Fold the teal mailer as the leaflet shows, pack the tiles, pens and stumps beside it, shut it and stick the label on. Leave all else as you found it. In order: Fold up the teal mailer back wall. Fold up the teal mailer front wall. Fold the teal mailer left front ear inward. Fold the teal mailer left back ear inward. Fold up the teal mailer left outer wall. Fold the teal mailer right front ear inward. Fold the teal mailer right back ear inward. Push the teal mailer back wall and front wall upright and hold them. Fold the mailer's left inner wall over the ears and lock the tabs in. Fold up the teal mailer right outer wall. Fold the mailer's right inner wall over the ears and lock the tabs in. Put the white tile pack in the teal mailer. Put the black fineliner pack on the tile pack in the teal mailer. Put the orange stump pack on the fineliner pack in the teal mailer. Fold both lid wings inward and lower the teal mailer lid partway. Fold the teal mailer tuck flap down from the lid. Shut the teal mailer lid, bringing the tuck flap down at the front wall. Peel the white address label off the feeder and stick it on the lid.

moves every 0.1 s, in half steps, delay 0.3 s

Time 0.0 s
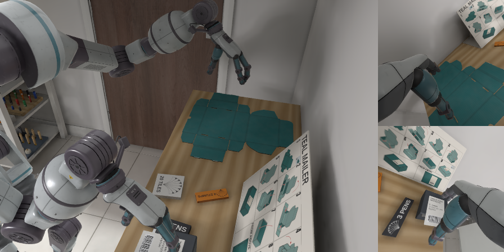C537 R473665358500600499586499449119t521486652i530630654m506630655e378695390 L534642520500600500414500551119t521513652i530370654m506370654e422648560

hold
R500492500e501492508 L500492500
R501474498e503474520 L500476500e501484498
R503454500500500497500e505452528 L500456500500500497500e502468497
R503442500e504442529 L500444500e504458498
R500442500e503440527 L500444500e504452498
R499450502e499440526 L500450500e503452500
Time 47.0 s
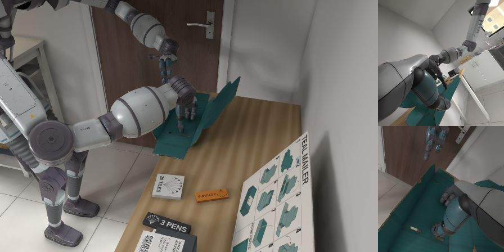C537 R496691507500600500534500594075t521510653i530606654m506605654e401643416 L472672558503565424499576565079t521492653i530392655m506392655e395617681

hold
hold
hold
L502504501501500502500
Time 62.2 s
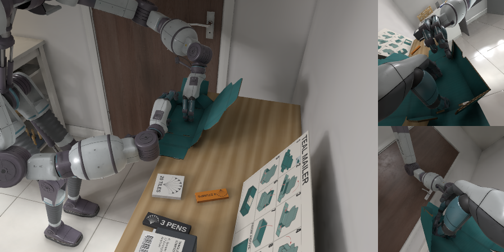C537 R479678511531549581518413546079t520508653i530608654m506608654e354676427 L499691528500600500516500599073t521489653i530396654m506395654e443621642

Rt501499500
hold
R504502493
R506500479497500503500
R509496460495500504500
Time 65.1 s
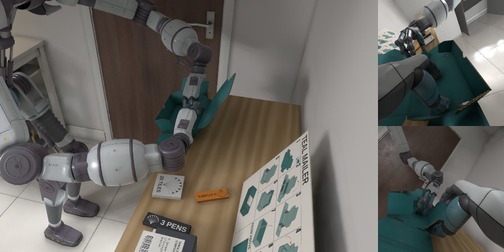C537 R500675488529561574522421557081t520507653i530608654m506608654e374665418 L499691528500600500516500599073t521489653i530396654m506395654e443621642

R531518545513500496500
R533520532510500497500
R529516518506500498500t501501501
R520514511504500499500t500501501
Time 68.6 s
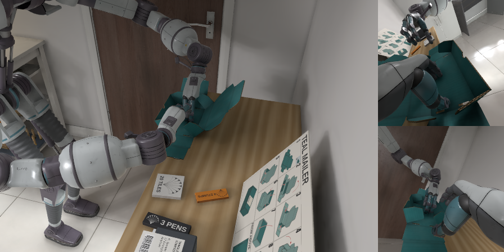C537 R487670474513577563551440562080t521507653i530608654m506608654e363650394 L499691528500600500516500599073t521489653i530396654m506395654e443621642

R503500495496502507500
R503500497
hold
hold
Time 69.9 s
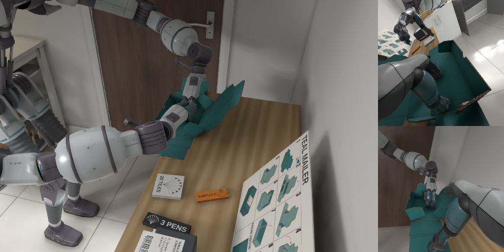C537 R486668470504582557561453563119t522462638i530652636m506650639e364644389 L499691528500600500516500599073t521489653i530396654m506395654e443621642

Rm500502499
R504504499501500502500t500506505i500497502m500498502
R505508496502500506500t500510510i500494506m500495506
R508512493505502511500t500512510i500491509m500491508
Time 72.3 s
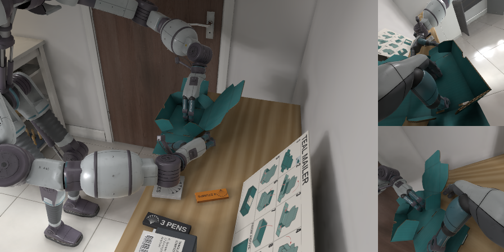C537 R496690477480543588597495524119t521474645i530642646m506642647e374653402 L499691528500600500516500599073t521489653i530396654m506395654e443621642

R467504521498514492500
R472504523502518493500
R482506524505524494500i500498501
R487508527506528494500
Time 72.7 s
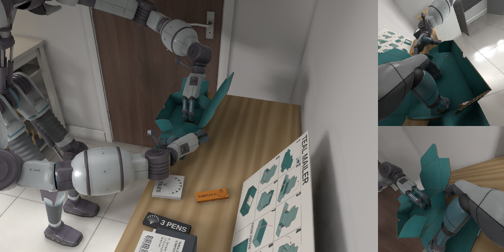C537 R490690483489545588598490517119t521474645i530643645m506642647e364655400 L499691528500600500516500599073t521489653i530396654m506395654e443621642

R494510527506530492500i501497502
R498512528507530489500
R503512529506530492500i501496502e472516511
R503510530505528494500e493494492
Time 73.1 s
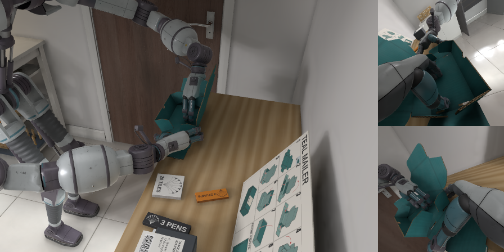C537 R488691488508543590599485498119t522474645i529644645m506642647e353659399 L499691528500600500516500599073t521489653i530396654m506395654e443621642

R506502527504520501500e531454459
R506498525506512506500e563424441
R508494519505508511500e582402435
R508492512508504519500i502496501e589396441
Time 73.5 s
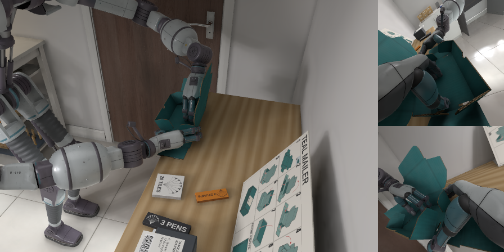C537 R488692492527539588596481479119t522474645i529643646m506642647e350660400 L499691528500600500516500599073t521489653i530396654m506396654e443621642

R507488510510500524500t503502500e588394452 L499522504
R509490508507498523500t504502501i502496502 L500510506
R509492503503498516500i501497502 L500492508
R507496502501498510500t502502501i500501500 L501458510
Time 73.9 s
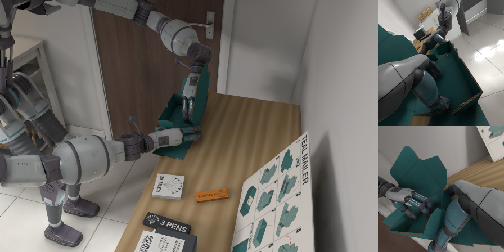C537 R489689495528535589596494472119t519473644i530641646m506642647e367639386 L499691528500600500516500599073t521489653i530396654m506396654e443621642

Rt500506502i498500499m500499500 L502424514t500498500i500501500m500503500
R500500500i499499500 L506408525t501489500i500507500m500506500
Rm500499501 L505414538498502501500t502479498i500513499m500508499
Ri500497502m500499501 L510422560494504502500t500501500i500501500m500500501
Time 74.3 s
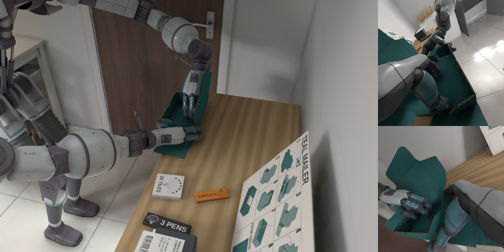C537 R490688496525535590596502473119t522475645i530642646m506642647e373631383 L500683530500600500516500599073t521489653i530395654m506396654e443617645

Ri500496502 L511434578493506504500t499504500i500499500m500501500
Rt500502501 L516450591491508505500t499504501i500501501m500504501
Rt500501500i500499500 L519460597489508504500t500496500i500505500m500505500
Rt500500501 L529478600485508505500i500505500m500505500
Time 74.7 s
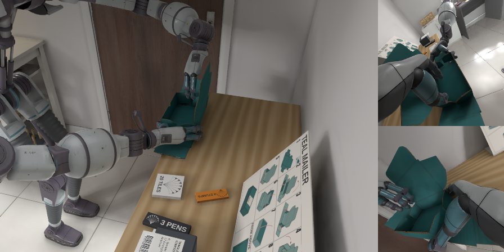C537 R490688495525535590596502473119t520477646i530641646m506641648e373631383 L501668539500600498518502598057t522479653i530402654m506400654e441611651

Rt500499500 L539496599481506506500t500495500i500505500m500505500e475492529
Rm500501500 L545516597475504508500t500493499i500505499m500503499e479504519
Ri501500500 L548528596471504509500t501482497i500511498m500506499
L541546586469504509500t499500500i500501500m500501500
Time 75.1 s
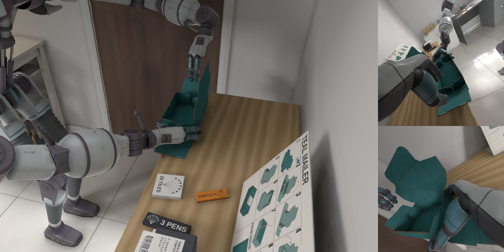C537 R490688495525535590596502473119t520476646i530641646m506640648e373631383 L507660560496599486524515596050t521477653i530407655m506407654e433606662

Rt501500500 L532560572469502509500t500497500i500502500m500502500
Rt501499500i499500500 L521572554469500509500t500508501i500495501m500499500
L513574542469500509500t500505501
L508562527477500507500m500499501
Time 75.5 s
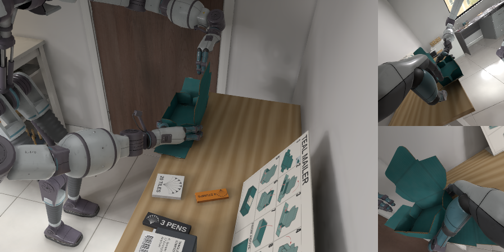C537 R490688495525535590596502473119t520476645i531642646m506641648e373631383 L514666576491594467525534591037t521469652i530413654m506410654e431609662

L505542517485500505500
L502522508
R501498502 L502500499498500501500
hold
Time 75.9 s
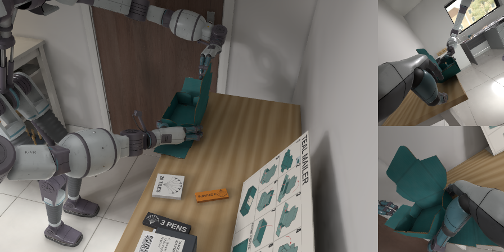C537 R490688495525535590596502473119t521475645i530642645m506641648e373631383 L517678583486585450522552582045t521475653i530409654m506409655e431620656

L500502500500500500500
hold
hold
L497504497498494501500
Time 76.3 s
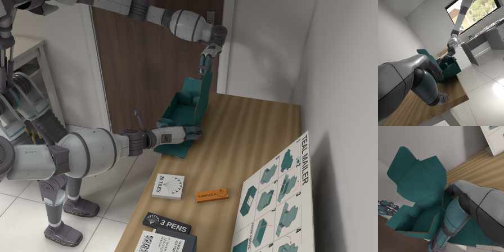C537 R490688495525535590596502473119t521475645i530642645m506641648e374630383 L517677583486585449522553582045t521475653i530409654m506409655e432620656

L493510490494488500500
L487522479490480501500
L482526468486476502500t500501500m500499500
L479514460486478502500i500499501
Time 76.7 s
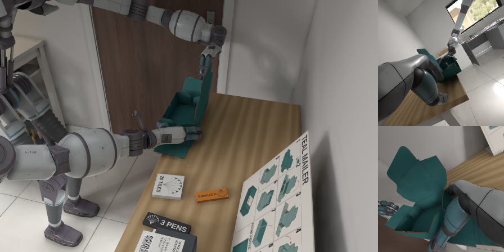C537 R490688495525535590596502473119t521475645i530642645m506641648e374630383 L517678582487585448520553582045t521475653i530409654m506409655e431620657

L479500452488484502500
R501502502i500500501 L482482443489494499500t500502500i500498500m500497500
L484470440492502500500
L486466440496508499500m500497500
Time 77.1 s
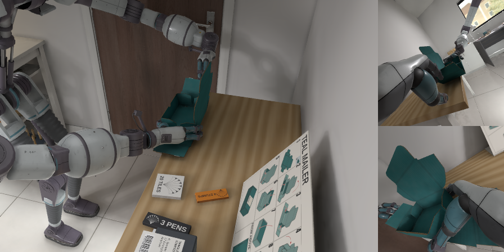C537 R490688495525535590596502473119t521474645i530643645m506641648e373631383 L513681575494580440507561579046t521476653i530408655m506409655e423623661

L487470439498512501500
L490478440498514501500
Rt499502501i501496501 L491486442500512500500m500499499
Rt499510503i500491503m500497501 L490492449500510500500
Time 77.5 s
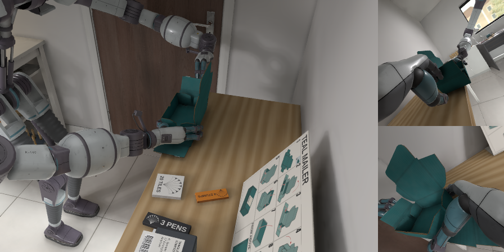C537 R490688496525535590596502473119t521474645i530644645m506641648e374631383 L510674561492577436510564576050t521477653i530407655m506406655e424624660

Rt499519506i500486505m500494502 L489498451500510500500
Rt500526507i500484506m500491502 L488508455502508499500m500500501
Ri500486505 L491514457506506498500m500501501
Rt503518504i500487504 L490520461512504498500i500495501
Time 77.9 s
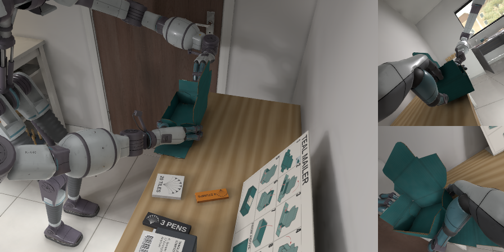C537 R490688495525535590596502473119t520477646i530640646m506640648e374631383 L508672551488577437515564575050t521477653i530409654m506405654e427626656

Ri500486504m500495501 L492526467520504496500i500494501m500501500
Rt503518504 L494528473523504493500
Rt501519504m501494501 L496530480525504492500t500498500i500501500m500501500
L498532488523504493500t501496499
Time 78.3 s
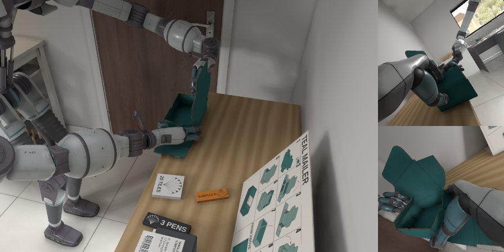C537 R490688495525535590596502473119t519484648i530636648m505635649e373631383 L506676543486582444520558579050t521477653i530407655m506407654e431626651

L500532494522502495500t501493499i500505499m500501500
L501528498524502495500i500504499
L501524502527500494500
Rt500517504i500486505m500494502 L501518502532500490500m500502500
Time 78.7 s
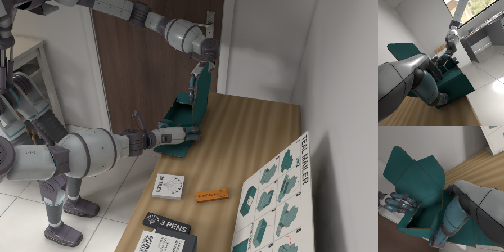C537 R490688495525535590596502473119t520484649i530636648m506635649e373631383 L505682540489590458524544587046t522474653i530408655m506408654e435624649

L501514504536500489500t500498500i500503500m500502500
L501504502539500490500t500498500m500502500
Rt500516503i499487504 L501502502535500491500m500502500
Rt500514503i499489504m500495501 L500500500527500492500t500498500i500503500m500502500
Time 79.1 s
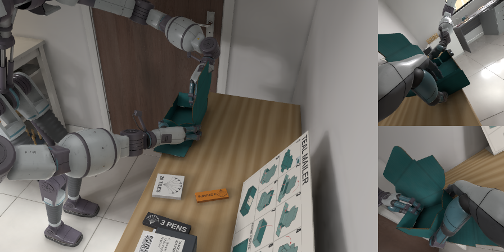C537 R490688496525535590596502473119t520484649i530636648m506635650e374630383 L506686541494597478527522594040t522470653i530410654m506409654e439619649

Rt500512502i499490503 L500500500519500494500t500498500m500502500
Rt500510502i500491503m501496501 Lt500498500m500502500
Rt499509501i500491503 Lt500498500i500503500m500502500
Rt499508501i500489504 L502500501i500503500m500502500
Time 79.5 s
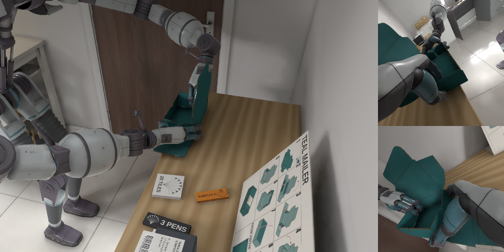C537 R490688496525535590596502473119t520484649i530637648m505635650e374630383 L506686542500600498527502596036t522468653i530412654m506411654e442613647

Ri499489504 Lt499498500i500503500m500502500
Li500503500m500503500
Lt500498500i500504500
Lt500498500m500503500
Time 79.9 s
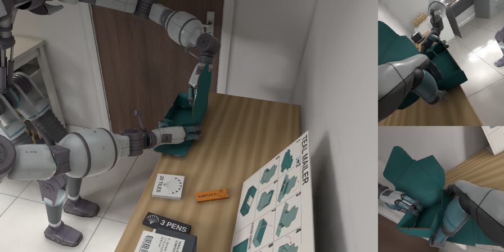C537 R490688496525535590596502473119t520484649i531638648m506636650e374630383 L506686542500600499527501596033t522466653i530413654m506412654e443613647

Lt500498499i500504499m500503499
Lt500498499i500504499m500503499
Li500504499
Ri499487504m500494501 Lt500499500
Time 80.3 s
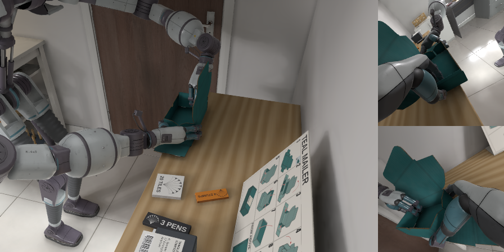C537 R490688496525535590596502473119t520484649i530638648m506636650e374630383 L506686542500600499527501596029t522464653i530415655m506414655e443613647

Lm500502500
hold
hold
Rt498509502m500494502
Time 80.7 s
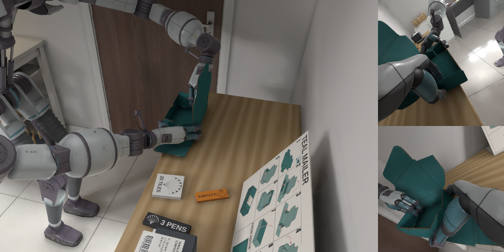C537 R490688496525535590596502473119t520484649i530637648m506635650e374630383 L506686542500600500527500596026t522462652i530416654m506415654e443613647

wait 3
L501498502
Rt499508501i499490503 L501496502
Rm500495501 L500494500
Ri499491503 L500492500
L500490500
Rt499508502i500489504m500494501 L501490502
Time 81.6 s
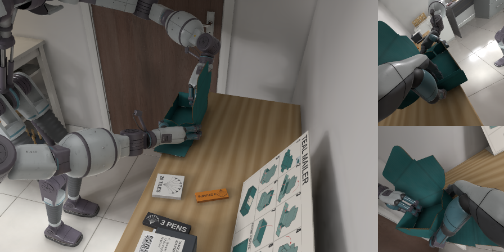C537 R490688496525535590596502473119t520484649i530636648m506635651e374630383 L506686542500600500527500596026t522462652i530416654m506415654e443613647

L501490502
L502490501m500502499
L502488499t500499500i500503500
L500490500
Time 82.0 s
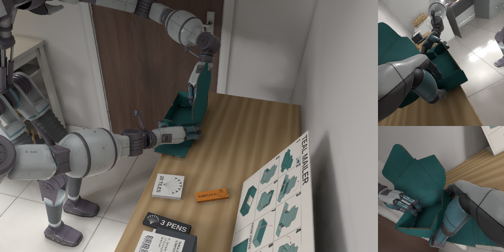C537 R490688496525535590596502473119t520484649i530636648m506635651e374631383 L506685542500600500527500596026t522462652i530416654m506415654e443613647

L500492500m500501500
Rt500508501i499491503m500496501 L500494500t500499500i500502499m500501500
L500494500m500501500
Li500502500
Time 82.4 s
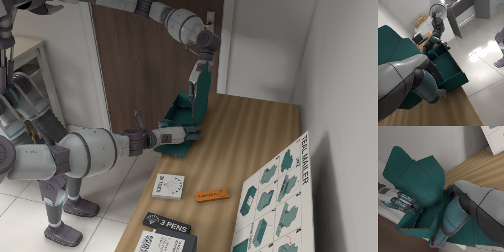C537 R490688496525535590596502473119t520483649i531636648m506635650e374630383 L506683542500600499527501596024t522462652i530418654m506417654e443612648

Lm500501500
Rt499508502i499489504m500495501
Lt500499500i500502499m500501500
Lm500501500
